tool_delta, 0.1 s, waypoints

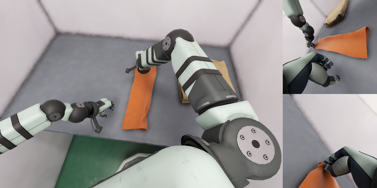R -16 651 616, -3 91 42, -10 -42 90, 0, tips 11 31 103, 18 41 105, 4 41 105, -11 38 102. L -158 624 254, 0 100 1, -57 1 -82, 33, tips 12 -17 104, 18 -62 105, 3 -62 105, -10 -63 102. Base. Head -26 60. Camera 1510, 0 87 49, 100 0 0

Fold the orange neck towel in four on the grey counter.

R502512505500500501500t508538476i496475484m501487493r500500500 L500500500500500500501t500500500i500499500m500499500r500500500 B487497503 E501498
